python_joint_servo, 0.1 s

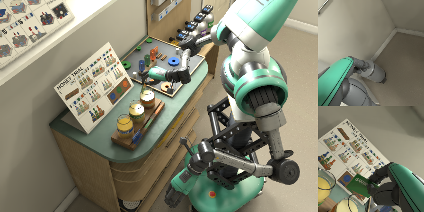R joints 47 30 -69 125 -16 -115 77, 455 -110 1011, 39 -28 -88, 81 -35 47, 0, tips 19 57 118, 22 68 127, 4 71 126, -9 33 68, -19 34 62. L joints -24 40 34 133 29 -87 38, 351 455 969, -1 1 -100, -82 -57 0, 96, tips 15 12 123, 21 -106 124, 4 -106 125, -12 -107 122, -28 -104 102. Torso joints 318. Base. Camera 448 1001 2083, -3 -67 -74, -100 5 -1
right.servo_j([0.826, 0.526, -1.201, 2.182, -0.278, -2.015, 1.339])
right.gripper.move(0.000)
right.move_thumb(0.019, 0.057, 0.118)
right.move_index(0.022, 0.068, 0.127)
right.move_middle(0.004, 0.071, 0.126)
right.move_ring(-0.009, 0.033, 0.068)
right.move_little(-0.019, 0.034, 0.062)
left.servo_j([-0.411, 0.705, 0.596, 2.317, 0.509, -1.518, 0.655])
left.gripper.move(0.096)
left.move_thumb(0.015, 0.012, 0.123)
left.move_index(0.021, -0.106, 0.124)
left.move_middle(0.004, -0.106, 0.125)
left.move_ring(-0.012, -0.107, 0.122)
left.move_little(-0.028, -0.104, 0.102)
torso.move(0.318)
base.move(0.000, 0.000, 0.000)

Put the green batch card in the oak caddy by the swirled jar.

right.servo_j([0.729, 0.407, -1.145, 2.132, -0.425, -2.011, 1.239])
right.gripper.move(0.001)
right.move_thumb(0.020, 0.063, 0.115)
right.move_index(0.021, 0.060, 0.125)
right.move_middle(0.004, 0.069, 0.125)
right.move_ring(-0.010, 0.033, 0.067)
left.servo_j([-0.410, 0.706, 0.595, 2.315, 0.509, -1.517, 0.655])
